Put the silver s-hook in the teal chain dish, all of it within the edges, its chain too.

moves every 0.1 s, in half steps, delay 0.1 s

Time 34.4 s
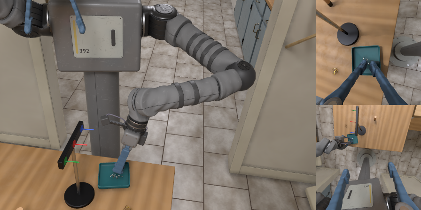C537 R437582447500600500401500486124e357540457 L480686417471594482511522597010e576618462

hold
hold
L500500500500500500512
hold
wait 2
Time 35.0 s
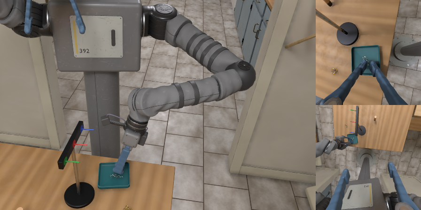C537 R437582447500600500401500486124e357540457 L480686417471594482511522597021e576618462

hold
hold
L502496500
L504488502
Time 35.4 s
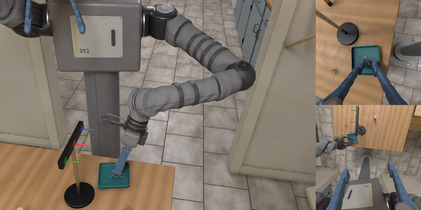C537 R437582447500600500401500486124e357540457 L480686417471594482511522597022e576618462

L508472506
L514452510
L522428513500500500528
L529408519
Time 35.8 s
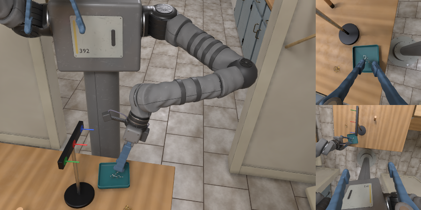C537 R437582447500600500401500486124e357540457 L482680419471594482511522597022e578614463

L531398519
L529404521
L524420517
L518442513
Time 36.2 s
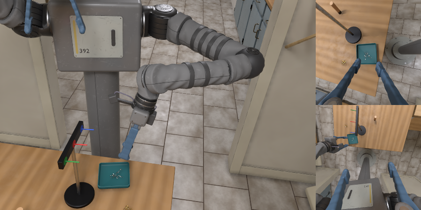C537 R437582447500600500401500486124e357540457 L487665422471594482511522597050e582606467

L512462506
hold
hold
hold
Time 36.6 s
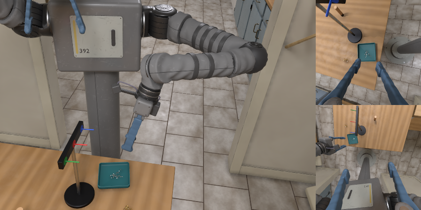C537 R437582447500600500401500486124e357540457 L488660422471594482511522597050e583604468

hold
hold
hold
hold
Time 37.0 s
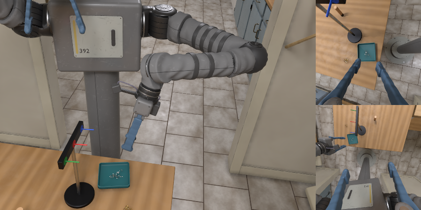C537 R437582447500600500401500486124e357540457 L488660422471594482511522597050e583604468

hold
hold
hold
hold
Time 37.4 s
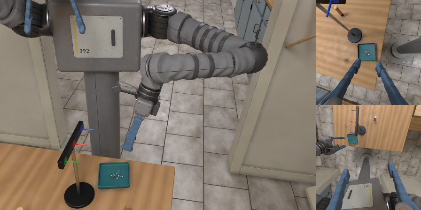C537 R437582447500600500401500486124e357540457 L488660422471594482511522597050e583604468

hold
hold
hold
hold
hold
